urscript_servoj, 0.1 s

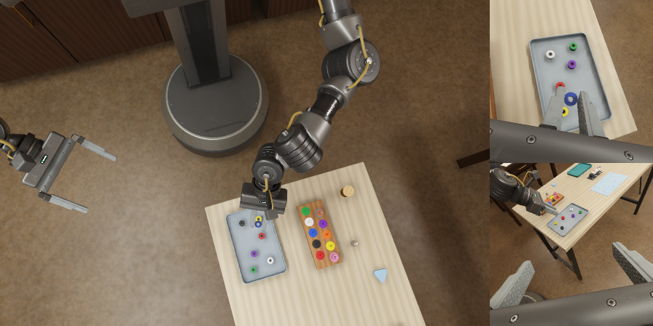R joints 50 73 -35 121 -56 6 -96, 521 -320 287, 52 62 -58, 77 -63 2, 110. L joints 66 8 -70 70 -53 -42 -82, 692 -6 86, 55 -26 -79, -43 -90 0, 19. Torso joints 754. Camera 720 -56 977, -22 7 -97, 28 96 0
servoj([0.8752, 1.2762, -0.6099, 2.1093, -0.9694, 0.0965, -1.6821]) # right
rq_move(0) # right
servoj([1.1477, 0.1425, -1.2244, 1.2165, -0.9288, -0.7317, -1.4327]) # left
rq_move(210) # left
set_torso([0.754])

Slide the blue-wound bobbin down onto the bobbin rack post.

servoj([0.8754, 1.2756, -0.6105, 2.1095, -0.9699, 0.0952, -1.6820]) # right
servoj([1.1487, 0.2236, -1.2095, 1.2139, -0.9150, -0.6981, -1.4538]) # left
rq_move(255) # left
